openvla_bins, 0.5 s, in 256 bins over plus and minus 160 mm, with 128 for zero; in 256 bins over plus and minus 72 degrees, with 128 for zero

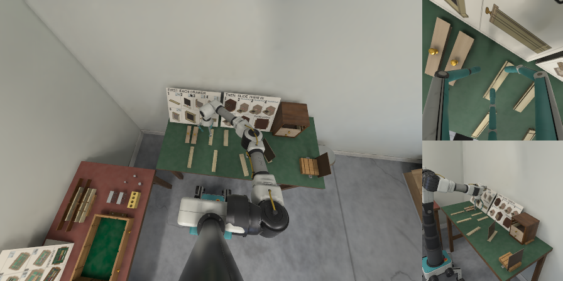R -29 -75 1261, 1 40 92, 99 11 -6, 66, tips 0 -39 199, 34 20 199, -34 20 199. Base. Camera 1181, 0 -40 -92

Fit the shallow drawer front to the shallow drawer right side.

127 128 128 128 128 128 96 128 128 128 128 128 128 128 128 128 129 196 128
